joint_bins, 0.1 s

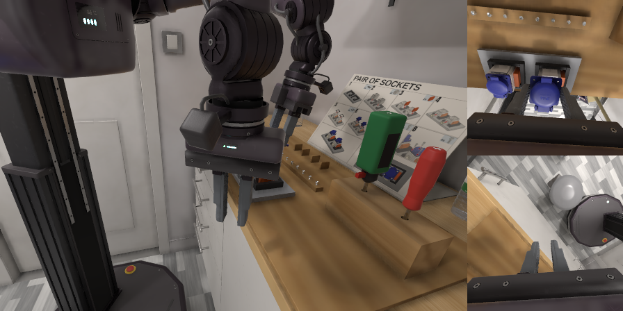R joints 104 47 -116 106 -73 5 60, 467 -224 116, 1 0 -100, -100 5 -1, 19. L joints 102 17 -116 76 -72 31 -2, 514 74 132, -22 -12 -97, 49 -87 0, 50. Torso joints 838. Base. Camera 512 -476 317, -17 90 -41, 98 21 5

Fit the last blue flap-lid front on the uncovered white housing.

128 128 128 128 128 128 128 43 127 128 130 131 128 128 131 107 128 128 128 128
